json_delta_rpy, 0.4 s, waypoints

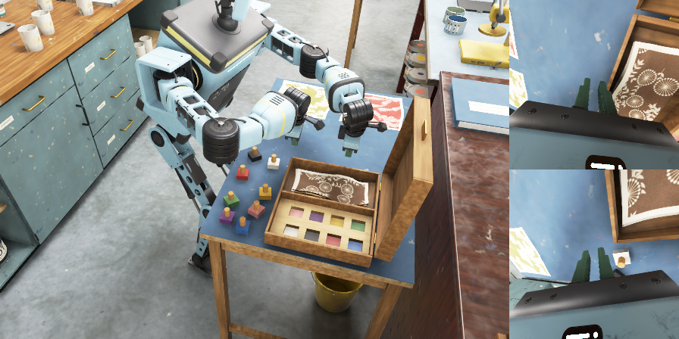R 414 -45 110, -8 30 -95, 24 -92 -31, 15. L 597 -4 107, -8 28 -95, 24 -92 -30, 16. Base. Camera 870 -1087 996, -38 63 -67, 86 51 0

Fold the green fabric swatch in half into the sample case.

{"right": {"position": {"x": -0.2, "y": -0.1, "z": 0.3}}, "left": {"position": {"x": 0.0, "y": 0.1, "z": 0.0}}, "base": {"forward": -42.1, "left": 68.2, "turn_left": -0.1}}
